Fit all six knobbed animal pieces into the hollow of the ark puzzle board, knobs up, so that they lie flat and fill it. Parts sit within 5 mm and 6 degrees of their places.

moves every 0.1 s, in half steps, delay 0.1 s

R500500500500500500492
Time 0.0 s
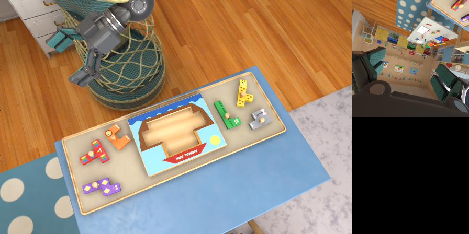C567 R435639343424537447557500418112e377556393

R506500500501500497500
R517502501504500492484e512492511
R538506500508500485500e528480527
R561510501511500475493e534482527
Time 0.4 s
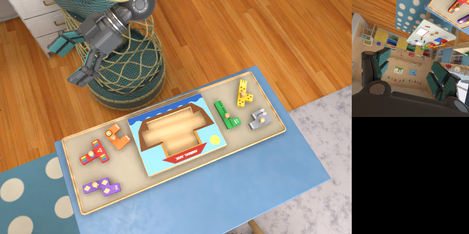C567 R437640343425541448557499418096e378556393

R582516500514498466500
R594526496517498461492
R599534494520500458500
R602538496521500455492e506534443
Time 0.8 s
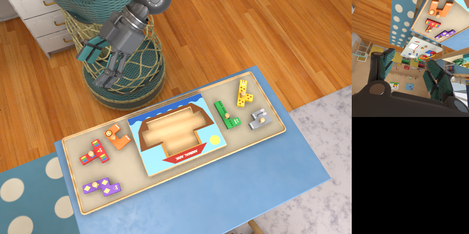C567 R455644343439564454556494417080e385555394

R603540500521500455500e505538439
R602544498521502455493e508540441
R602546496522502457500e510544440
R602546498522502457492e507548439
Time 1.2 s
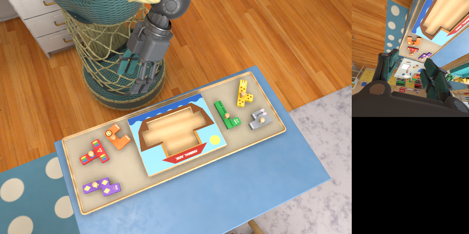C567 R478653342462586466552490415065e388562382

R602548498522502457500e508550441
R602552498523502456493e507554439
R602554498523502456500e509560438
R602554498523502456492e509564438
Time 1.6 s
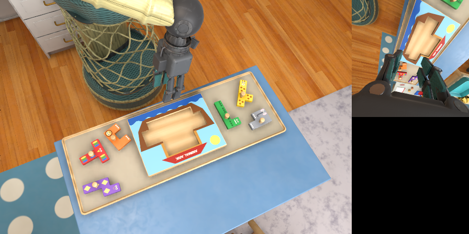C567 R503665342494599484547489412049e393575366

R602554498526502458500e511568437
R602554498526504458500e513572439
R602558498526504458500e515580438
R601558498526502458500e518586439
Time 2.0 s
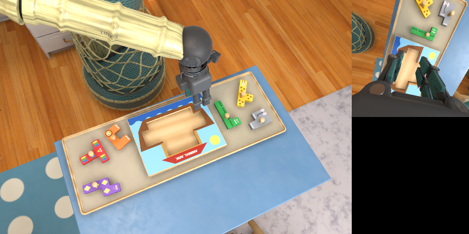C567 R526677341523597503542493410040e397590353

R596558498527502460500e518590441
R590558498523504463500e520594445
R573554499520502470500e517584454
R551544500516502478500
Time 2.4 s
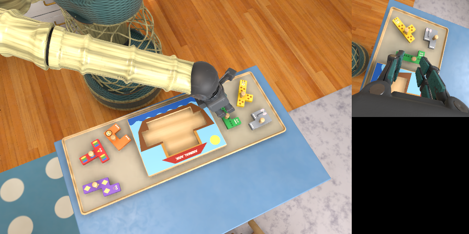C567 R544688341544588517540498408040e402604345

R529530499508502485500
R511520501504500492500
R501510502
hold
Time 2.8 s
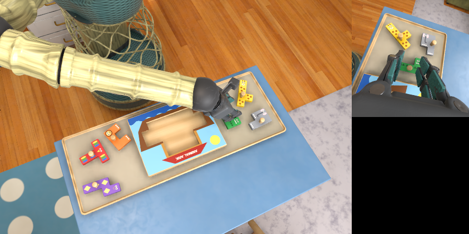C567 R549694341551583522539501408040e404614340

hold
hold
hold
R504504501
R508510499497500499500
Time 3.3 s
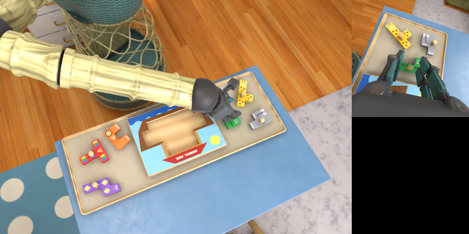C567 R549695341551583522539500408040e404615340

R513518500497498499500
R513524500
R508522499
R504516499
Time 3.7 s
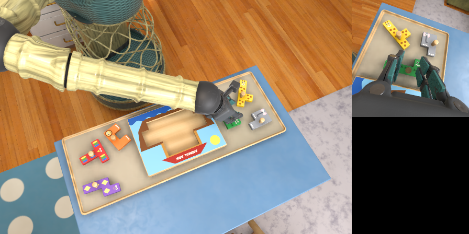C567 R552699340551583522540499408040e407617339

R500506500
hold
R501498502500500500460
hold
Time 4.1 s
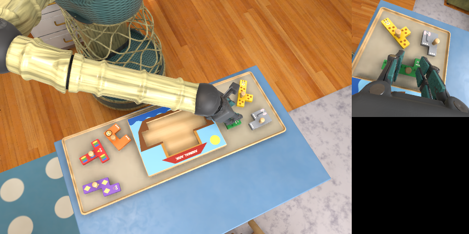C567 R552700340552583522540499408038e407617339

R500500500
hold
hold
hold
R496486501498502501500
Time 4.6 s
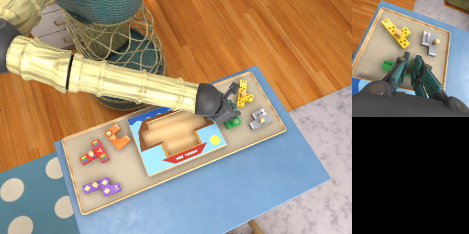C567 R552700340552583522540499408014e407617339

R491468499498506501500
R476448497500520500500
R459440497500532500500e451434529
R444452495500544500500e447414543
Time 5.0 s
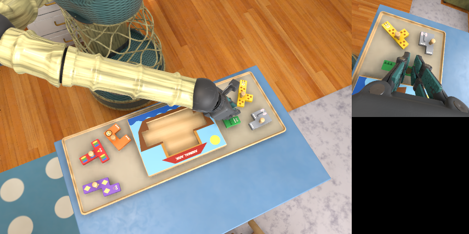C567 R549694340553583518533499406014e404611341

R437472494500552500500
R434488492500554500500
R432494491499554503500
R430498492499556503500
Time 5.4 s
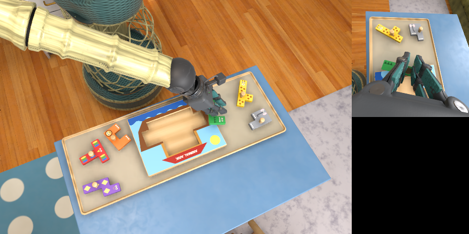C567 R536688338557582498497500400014e395590354

R432498491499554503500e552374630
R436498492499550503500e565394632
R440498490501548502500e583408637
R442500492501546502500e597422641
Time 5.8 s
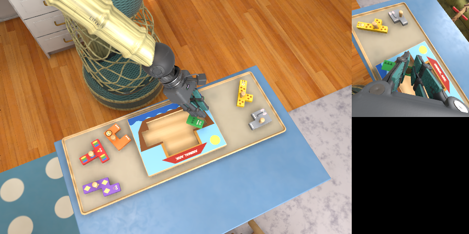C567 R519687336551582474455500411014e408559387

R445498493499546503500e603440639
R443500494499548503500
R436506492499550503500
R434512492499552503500
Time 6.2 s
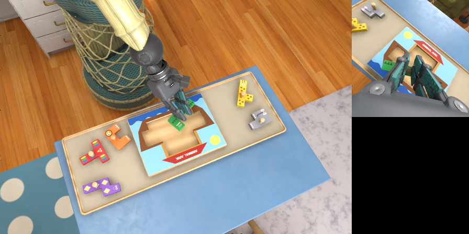C567 R508687334541582461430501429014e423550408

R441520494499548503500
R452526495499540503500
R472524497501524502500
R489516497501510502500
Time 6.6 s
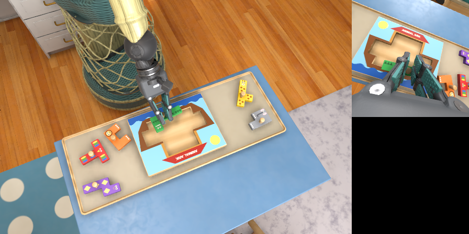C567 R495691333525582449410501457014e444550428

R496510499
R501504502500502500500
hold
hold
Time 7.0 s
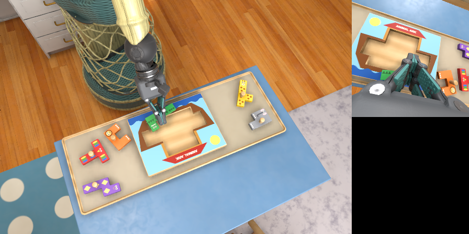C567 R493693332522582448408500461000e448552430

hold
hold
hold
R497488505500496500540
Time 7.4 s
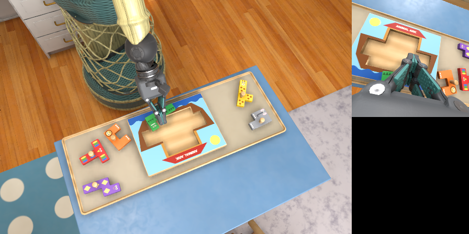C567 R493693333522582448408500462000e448552430

R495476510501488502500
R489478523503474503500
R484490533505462503500
R485496526504468501500
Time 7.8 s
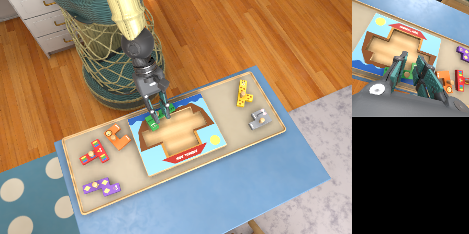C567 R492690335526583451412499453038e438548427

R492498515504482501500
R501500508503492501500
hold
hold
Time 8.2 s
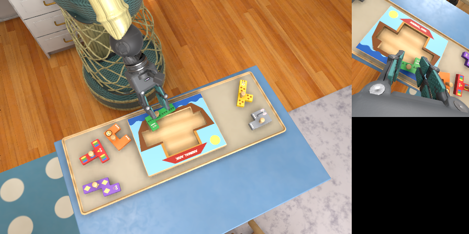C567 R490689339533585458421500439040e423546420

hold
R501506497
R502512493
R505522490
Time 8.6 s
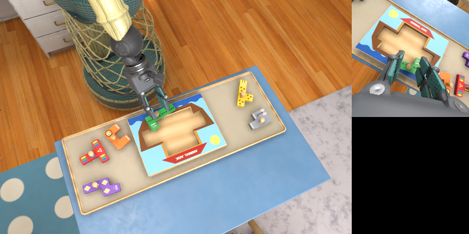C567 R490690339533585458421500439040e423546419

R505528490
R504526492
R501518497
R500508500
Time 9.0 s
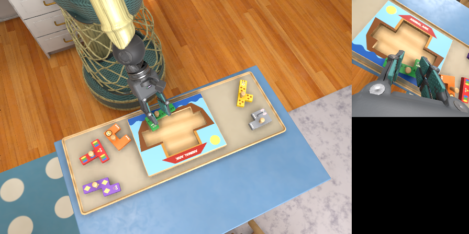C567 R491696337533585458421500439040e430549417

R501502502
hold
R501500502498500501460
hold
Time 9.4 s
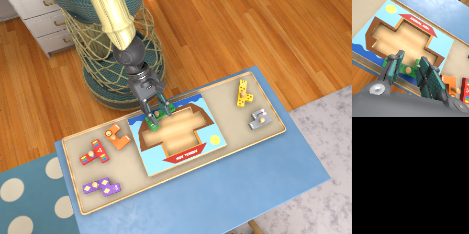C567 R491696337533585458421500439039e432549417

hold
hold
hold
hold
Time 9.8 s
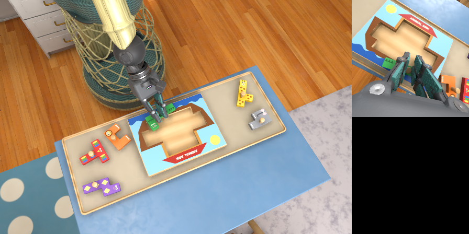C567 R491696337533584457421500439014e434549419

R501474497500504500500
R503454491500508500500
R507462483500516500500
R510488473500524500500
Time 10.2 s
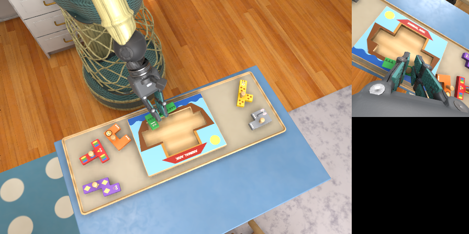C567 R492690335530584455417500444014e429548420

R511518477500520500500
R507536489500512500500
R501526496
hold
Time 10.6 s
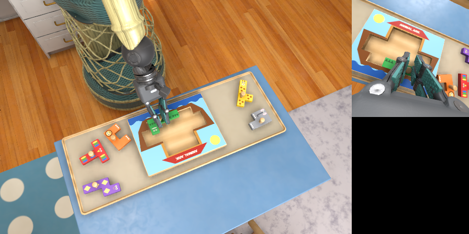C567 R493695332525585453412500453014e438550421

hold
hold
hold
hold
hold
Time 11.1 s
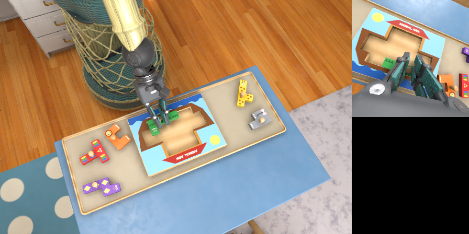C567 R493695331525585453412500453014e440551421

R499500503498500501500
R501502502
R501504502
R500506500
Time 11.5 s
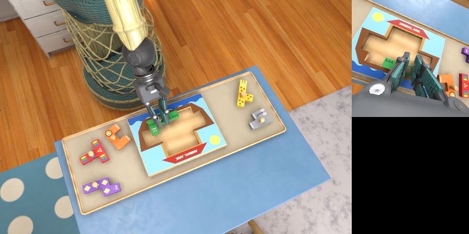C567 R493695332525584452412499453014e442551422

R500506500
R500508500
R499510503
R499510503
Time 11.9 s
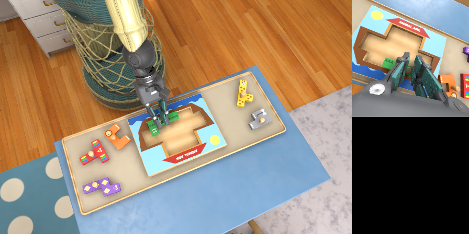C567 R493697332525584452412499453014e444552422

R499510503
R499508503
R499506503
hold
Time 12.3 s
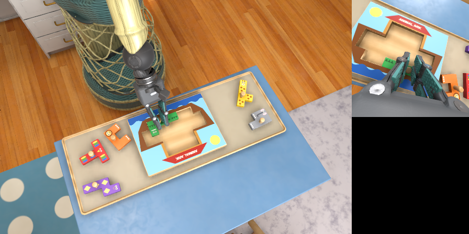C567 R493699332525584452412499453014e446553422

hold
R498500501501500502510
R498500501501500502508
hold
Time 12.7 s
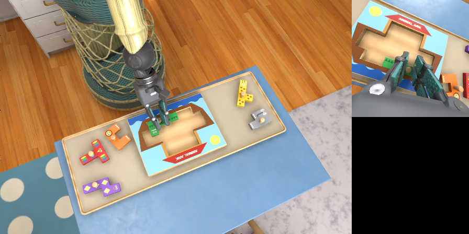C567 R492699332524584452412499453025e447553423

hold
R501494502
R501484502
R506472500500498500500
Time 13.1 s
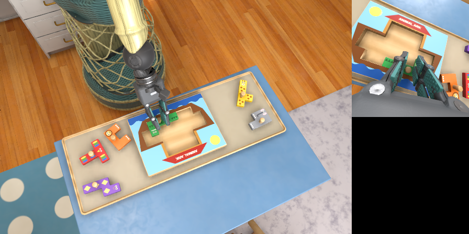C567 R493698332524584452412499453023e446553423

R515462501500494500500
R539466502499482498500
R568478503501468497500
R594492503502456499517
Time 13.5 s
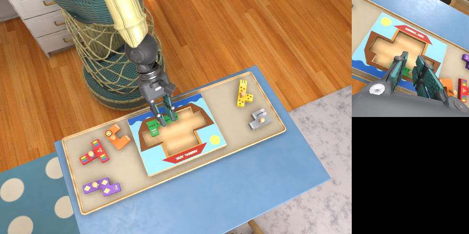C567 R499691333529584454417499445023e437550420

R608500500501448497500
R615500504501444496500
R613500505501444496500e434570353
R613500505501444496500
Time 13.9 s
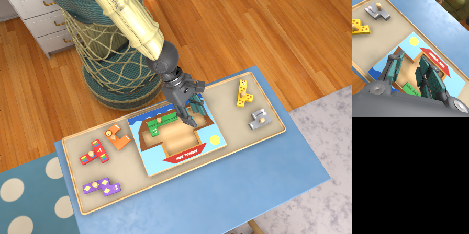C567 R522690333545584469443500418040e422557395

R616502506501444496500
R614500502501444496500e476622365
R614500502499442496500e512612397
R618500507498442494500e542602423
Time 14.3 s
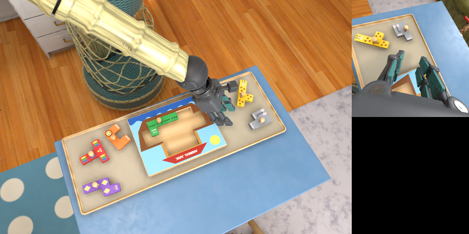C567 R550690334555583493487500401040e416584360

R618504507500442494500e566594444
R609510506500446494500e578586462
R597518506500454494500e574584469
R573518505501466496500e557576475
